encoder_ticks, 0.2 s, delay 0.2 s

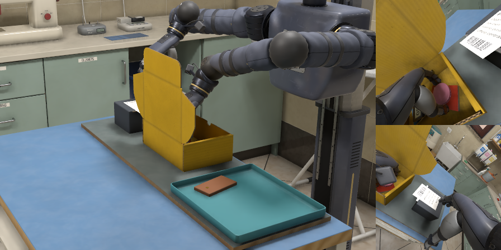R joints 75 68 -60 135 63 -89 63, 448 -242 1038, 0 0 -100, 100 0 0, 96, tips 15 -12 123, 21 106 124, 4 106 125, -13 107 122, -28 104 102. L joints 100 14 -111 106 55 -73 102, 519 -21 924, 0 0 -100, -100 1 0, 61, tips 15 -8 125, 24 -84 126, 6 -84 125, -10 -41 57, -22 -41 51. Torso joints 678. Base. Camera 1355 1385 1562, -49 -80 -35, -85 52 1
2897,2821,1361,3588,2769,1038,2763,96,15,-12,123,21,106,124,4,106,125,-13,107,122,-28,104,102,3182,2207,784,3252,2677,1217,3204,61,15,-8,125,24,-84,126,6,-84,125,-10,-41,57,-22,-41,51,678,0,0,2048

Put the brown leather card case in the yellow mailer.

2899,2819,1362,3589,2770,1036,2764,96,15,-12,123,21,106,124,4,106,125,-13,107,122,-28,104,102,3264,2272,826,3310,2759,1220,3119,84,15,3,125,24,-96,126,6,-96,126,-10,-40,65,-22,-40,57,678,0,0,2048
